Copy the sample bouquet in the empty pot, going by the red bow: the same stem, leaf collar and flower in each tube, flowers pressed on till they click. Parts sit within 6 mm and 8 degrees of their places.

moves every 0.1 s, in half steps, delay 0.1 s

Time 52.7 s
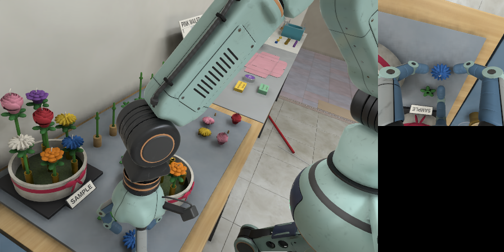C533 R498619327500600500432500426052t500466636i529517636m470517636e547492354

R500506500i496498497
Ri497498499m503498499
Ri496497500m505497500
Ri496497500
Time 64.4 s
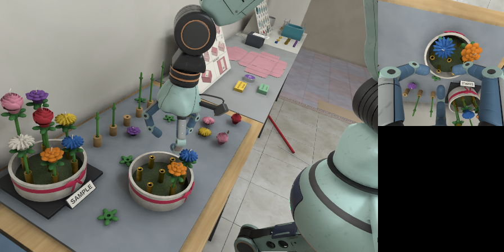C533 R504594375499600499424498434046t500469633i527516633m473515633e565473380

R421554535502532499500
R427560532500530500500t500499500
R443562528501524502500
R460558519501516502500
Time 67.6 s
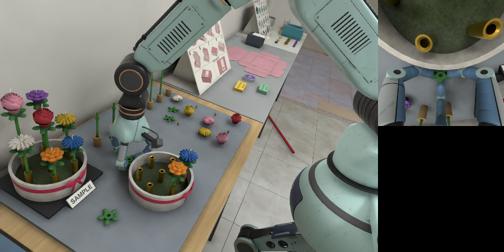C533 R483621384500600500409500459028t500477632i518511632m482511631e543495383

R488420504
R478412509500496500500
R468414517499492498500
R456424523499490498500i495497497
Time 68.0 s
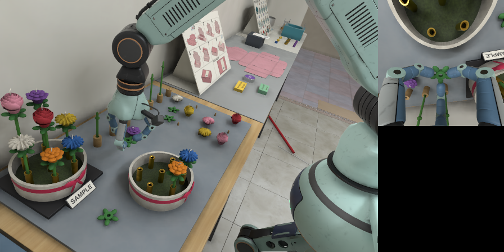C533 R479603386499600500410499457028t500477632i518511632m482511631e549488384

R447434528500488500500t500504499i494496497m505497498
R442446531500486500500t500504498i494496496
R440458532500486500500i495497497m504498498
R449474527502490499500t500503498
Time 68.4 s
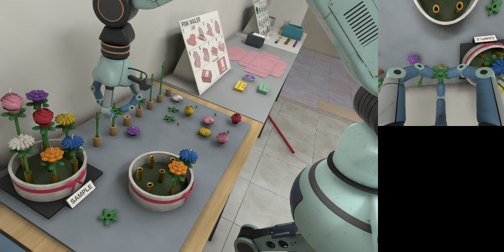C533 R468589392500600499414500448027t500477632i518510632m482510631e545492386

R461488521501492502500t500503498
R475504513501494502500m503499499
R486510508i496498498
R495508503
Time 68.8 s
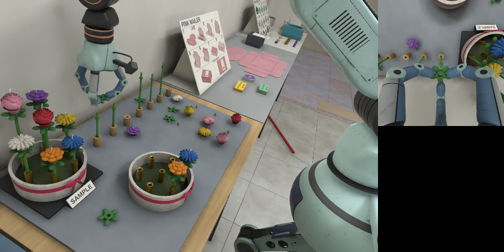C533 R460587396500600500417500444027t500477632i518510632m482510631e541498387

hold
hold
R496512500
R492528502
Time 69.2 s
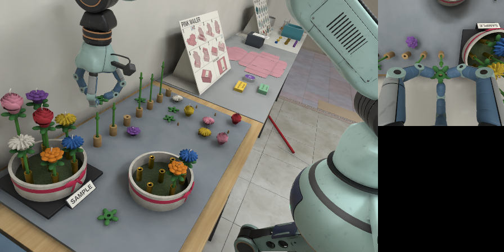C533 R460588396500600500417500444027t500477632i518510632m482511631e541499387

R492534502
R496532500
R498530501
R500528500
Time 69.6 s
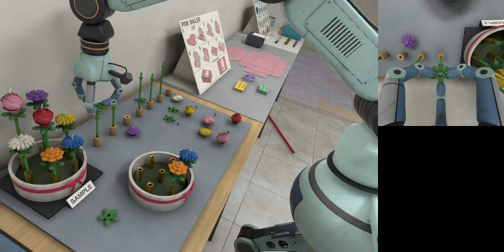C533 R458595396500600500417500444027t500477632i518510632m482511631e539503387

R500526500
R500522500t500502499i497499498m502499499
R500514500t500501500i499499500m501499500
Rt500499500i501501500m499501500
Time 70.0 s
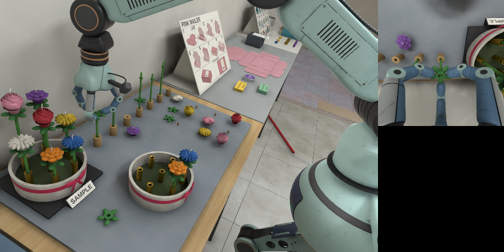C533 R458600396500600500417500444027t500477632i518510632m481511631e538505388

Rt500497500i503502500m497502500
Rt500494500i505503500m496503500
Rt500489502i510506501m491505502
Rt500492502
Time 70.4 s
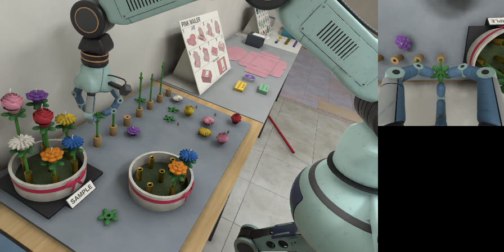C533 R458600396500600500417500444035t500473632i522512632m478513632e538505388

Rt500496501i505503501
Ri502501501
hold
hold
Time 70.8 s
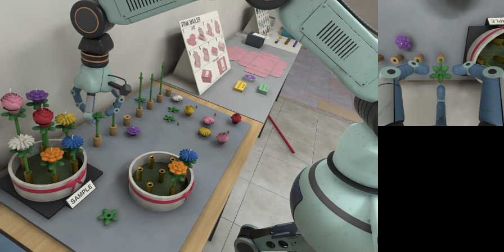C533 R458600396500600500417500444049t500467634i529516634m472516633e538505388

hold
R502480504
R506460508500498500500t500499501i501501502m498501502
R516444521500496500500
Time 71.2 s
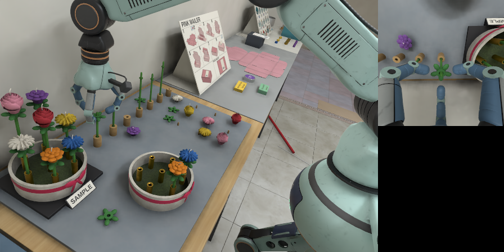C533 R459596397500600500418500443050t500467634i529517634m471516634e539502388

R525438539500496500500
R535442558500494500500
R546454573499490498500t500499501
R552466581499490498500
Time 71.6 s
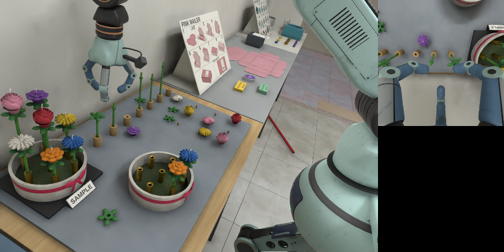C533 R466584409500600500421500439053t500466635i530517636m470517635e546493393

R555476582500490500500
R556482584502490499500
R555488586502490499500
R555490586500488500500
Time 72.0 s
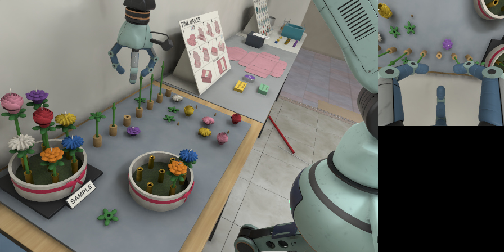C533 R478580428500600500426500433053t500465635i530517636m470517635e554486400

R556488588500488500500
R555488586502490499500
R557490585502490499500
R557492585502490499500
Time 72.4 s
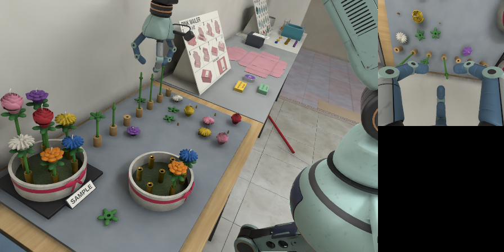C533 R491577447499600500432499427053t500465635i530517636m470517635e561483407

R555492586502490499500
R555500586500490500500
R554510585500490500500
R548526574502490499500
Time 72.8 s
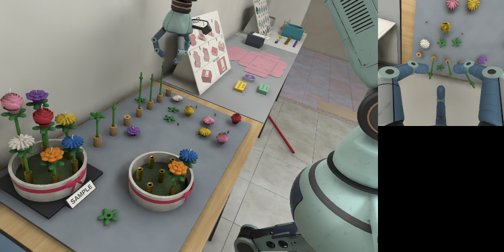C533 R503577466499600500438499421053t500465635i530517636m470517635e565484415

R543542563502492499500
R531556545502494499500
R519570528
R510584515500498500500
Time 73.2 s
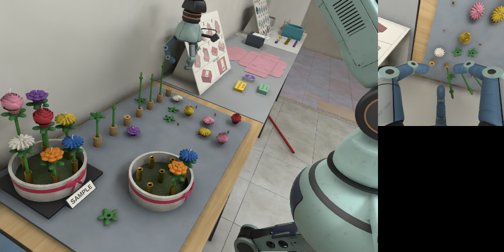C533 R510589477500600500442500419053t500465635i530517636m470517635e565489422

R503594505
R500586500
R502574499
R502552499
